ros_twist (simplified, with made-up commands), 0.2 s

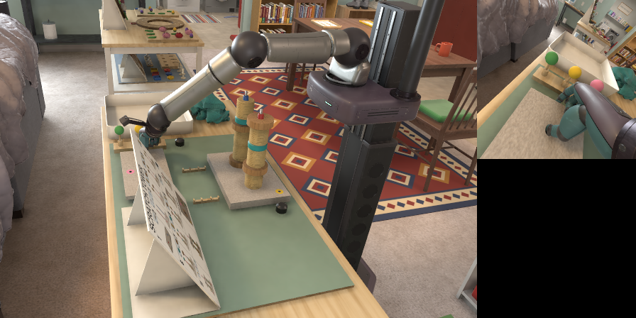R 692 -189 36, 17 -2 -98, 0 -100 2, 28, tips 15 16 124, 15 75 125, 7 44 64, -10 41 57, -21 41 52. Base. Camera 795 1062 773, -30 -81 -51, -95 31 8

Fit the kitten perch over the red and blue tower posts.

twist: {linear: {x: -0.001, y: 0.003, z: 0.044}, angular: {x: 0.00, y: 0.00, z: 0.00}}
gripper: {position: 0.014}
thumb: {thumb_x: 0.000, thumb_y: 0.000, thumb_z: 0.000}
index: {index_x: 0.000, index_y: 0.000, index_z: 0.000}
middle: {middle_x: 0.000, middle_y: 0.000, middle_z: 0.000}
ring: {ring_x: 0.000, ring_y: 0.000, ring_z: 0.000}
little: {little_x: 0.000, little_y: 0.000, little_z: 0.000}
cmd_vel: {linear: {x: 0.000, y: 0.000}, angular: {z: 0.00}}
